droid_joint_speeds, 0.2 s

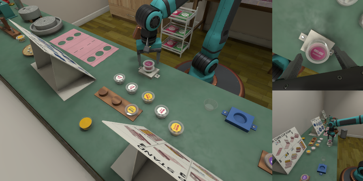R joints -19 -10 119 0 71 117, 515 155 73, 0 0 -100, 99 -14 0, 79. Camera 682 761 585, -10 -65 -76, -97 22 -6

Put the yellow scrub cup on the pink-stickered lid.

[-0.07, 0.20, -0.30, 0.00, 0.11, -0.18, 0.28]
